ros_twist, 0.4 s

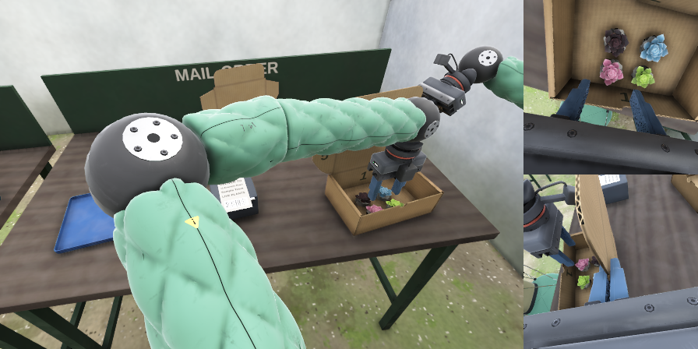R 848 -159 1032, -9 81 -58, 100 9 -3, 2. L 710 -42 922, 1 0 -100, 6 -100 1, 58. Base. Camera 313 349 1416, 73 -14 -67, -22 -98 -3

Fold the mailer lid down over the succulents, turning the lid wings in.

right_twist: {linear: {x: 0.000, y: 0.003, z: 0.000}, angular: {x: 0.00, y: 0.00, z: 0.00}}
right_gripper: {position: 0.000}
left_twist: {linear: {x: 0.028, y: 0.185, z: 0.154}, angular: {x: -0.29, y: -0.30, z: -1.21}}
left_gripper: {position: 0.058}
cmd_vel: {linear: {x: 0.000, y: 0.000}, angular: {z: 0.002}}
